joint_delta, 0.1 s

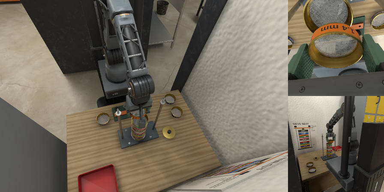R joints -3 6 119 0 60 5, 409 21 266, -9 0 -100, -3 -100 1, 80. Torso joints 486. Base. Camera 689 -90 807, -52 25 -82, 33 94 8

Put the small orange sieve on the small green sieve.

R496549454504500497490
